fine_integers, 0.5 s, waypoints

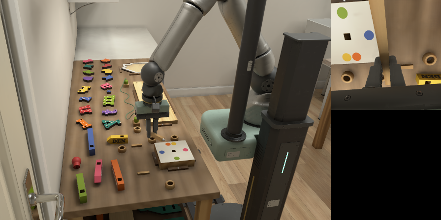R -15 436 86, -3 0 -100, -3 100 0, 11. Base. Camera -915 607 679, 86 -21 -48, -21 -98 4
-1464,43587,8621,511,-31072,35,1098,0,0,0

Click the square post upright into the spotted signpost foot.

-2687,40489,11021,289,-25396,173,6,-4,1,0
